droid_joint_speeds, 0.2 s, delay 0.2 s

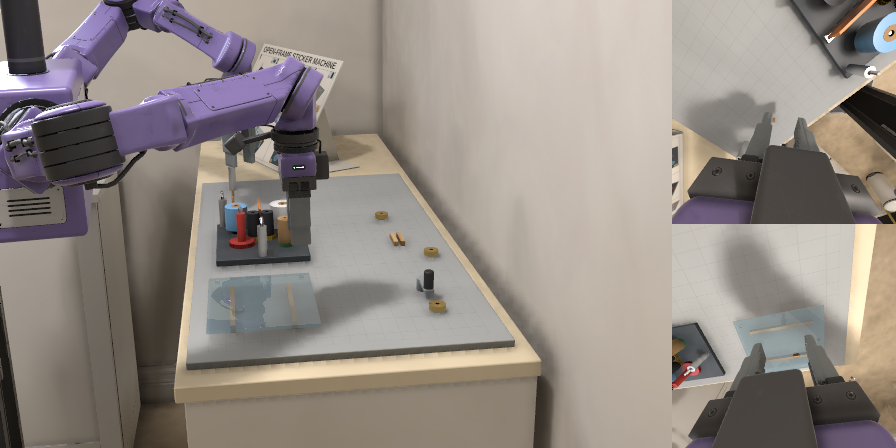R joints 138 73 50 113 -39 -111 78, 443 -342 144, 0 0 -100, -10 -99 0, 58. L joints 140 47 48 122 -38 -86 23, 418 181 124, 0 -1 -100, -87 -49 0, 34. Torso joints 672. Base. Camera 230 -1585 574, 20 93 -32, 98 -22 -2

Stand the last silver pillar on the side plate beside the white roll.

[-0.01, 0.00, 0.00, 0.00, -0.01, 0.01, -0.01, 0.39, 0.18, 0.88, -0.24, -0.11, -0.20, -0.63, -0.76, 0.63, 0.004, 0.000, 0.000, 0.00]
